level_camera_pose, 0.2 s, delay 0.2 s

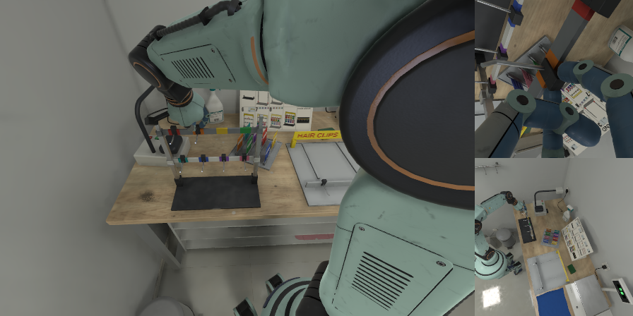R -127 311 449, 1 87 49, 1 -49 87, 23, tips 0 29 102, 13 5 147, -15 7 149. Base. Camera 626, 0 71 71, 100 0 0
R468578362501587549501451587023t500500500i500500500m500500500 B500500500

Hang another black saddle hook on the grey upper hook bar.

R468578362501587549501451587028t500500501i503502500m497502500
